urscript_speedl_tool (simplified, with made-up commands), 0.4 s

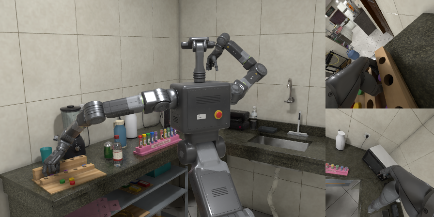R 337 141 2077, 0 100 0, -40 0 92, 96, tips 15 -12 123, 21 106 124, 4 106 125, -13 107 122, -28 104 102. L -605 658 1525, 0 100 0, 65 0 76, 33, tips 15 -23 124, 24 -71 125, 7 -71 125, -10 -40 66, -21 -39 60. Base. Camera 681, 0 19 98, 100 1 0

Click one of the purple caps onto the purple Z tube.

right: speedl(in_tool([0.000, 0.000, 0.000, 0.00, 0.00, 0.00]), a=5)
right: rq_move(0)
right: set_thumb([0.000, 0.000, 0.000])
right: set_index([0.000, 0.000, 0.000])
right: set_middle([0.000, 0.000, 0.000])
right: set_ring([0.000, 0.000, 0.000])
right: set_little([0.000, 0.000, 0.000])
left: speedl(in_tool([0.000, 0.000, 0.000, 0.00, 0.00, 0.00]), a=5)
left: rq_move(194)
left: set_thumb([0.000, -0.013, 0.000])
left: set_index([0.000, 0.014, 0.000])
left: set_middle([0.000, 0.015, 0.000])
left: set_ring([0.000, 0.000, 0.000])
left: set_little([0.000, 0.000, 0.000])
set_base([0.000, 0.000, 0.000])
